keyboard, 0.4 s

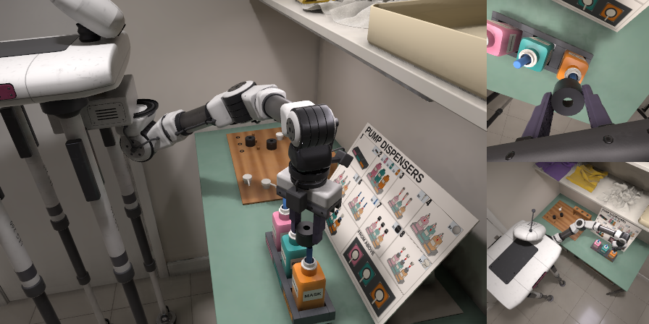R 91 482 531, 0 100 0, 71 1 -70, 40. Base. Camera 703, -3 52 86, 100 6 0

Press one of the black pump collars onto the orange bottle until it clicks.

> d6 f14 s5 x11
